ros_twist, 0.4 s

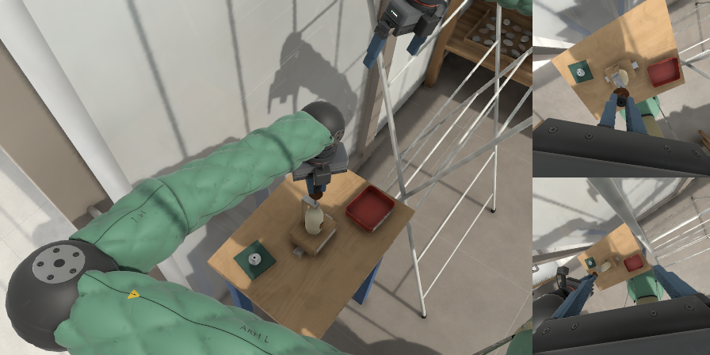R 662 -180 457, 14 22 -97, -14 -96 -24, 110. L 626 49 247, 0 0 -100, -50 -86 0, 16. Camera 266 428 1100, 45 -31 -84, -64 -77 -6

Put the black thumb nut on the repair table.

right_twist: {linear: {x: 0.000, y: 0.000, z: 0.000}, angular: {x: 0.00, y: 0.00, z: 0.00}}
right_gripper: {position: 0.110}
left_twist: {linear: {x: -0.001, y: 0.000, z: 0.002}, angular: {x: 0.02, y: -0.01, z: 2.07}}
left_gripper: {position: 0.000}
